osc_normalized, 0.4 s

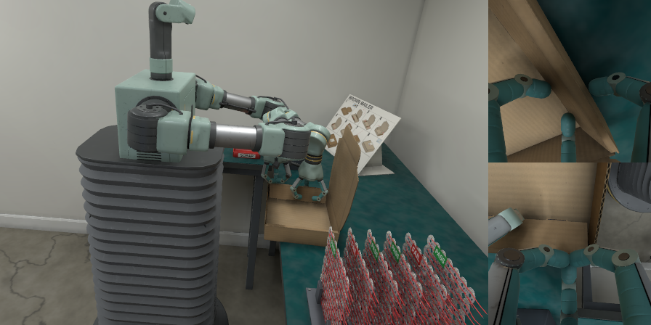R 408 135 69, 11 5 -99, -84 53 -6, 0, tips 0 -9 133, 6 4 134, -6 3 134. L 524 121 21, 0 4 -100, 5 100 4, 46, tips 0 32 134, 26 -16 132, -25 -17 132. Base. Camera 288 -1048 661, 0 91 -41, 100 3 7

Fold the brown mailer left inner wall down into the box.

[0.000, 0.000, 0.000, 0.000, 0.000, 0.000, 1.00, 0.000, 0.000, 0.000, 0.010, 0.002, 0.002, -0.007, 0.003, 0.003, 0.008, -0.011, -0.027, 0.100, -0.003, -0.005, 0.20, 0.000, -0.020, -0.009, -0.006, 0.009, 0.001, -0.019, 0.004, 0.006, 0.000, 0.000, 0.000]
